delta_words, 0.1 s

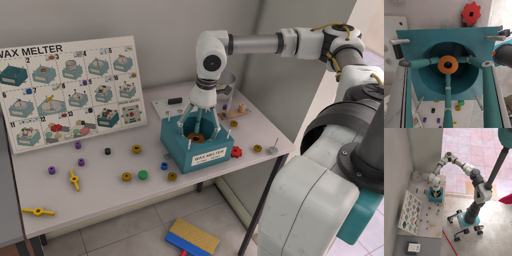R 104 701 797, 0 100 0, -7 0 -100, 49, tips 0 -31 199, 27 16 199, -26 16 199. Base. Camera 753, 8 64 77, 99 -13 0

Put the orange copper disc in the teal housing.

R down 3 away 1 tipaway 0 open 1t500499500i501501500m499500500 B500500500
